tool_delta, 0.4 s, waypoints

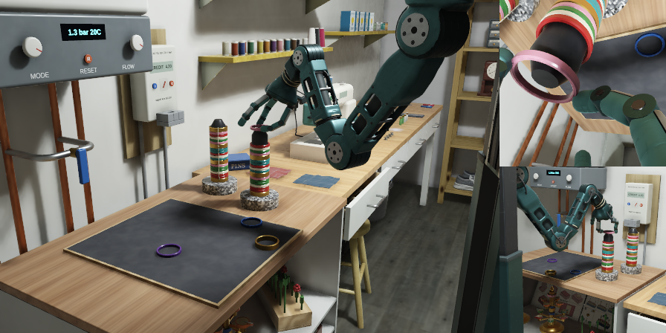R 39 277 1259, -45 89 -2, 12 4 -99, 87, tips 0 -71 152, -1 0 146, -73 42 153. Base. Camera 523, 0 30 96, 100 0 0

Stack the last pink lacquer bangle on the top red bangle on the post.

R510502525500500500484t500517502i492496494m500500500 B501500500
